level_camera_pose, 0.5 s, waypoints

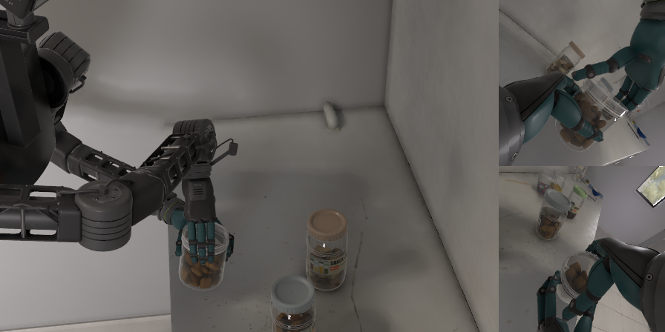R -128 1197 1289, 0 100 -1, 6 -1 -100, 96, tips 18 -21 118, 20 118 116, 4 116 119, -12 117 116. L -139 1242 1295, 10 13 -99, -99 0 -10, 87, tips 26 8 124, 20 -96 125, 3 -93 125, -13 -90 121. Base. Camera 1349, -2 61 79, 100 3 0
R468799572500600499506499400096t500500500i500500500m500500500r500500500 L465811574510513401401500490087t500500500i500500500m500500500r500500500 B500500500

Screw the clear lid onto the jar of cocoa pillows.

R468799572500600499505499400096t497498500i501498503m500501500r500501500 L465811574511514402401499489073t490457500i500527500m501511499r500503500
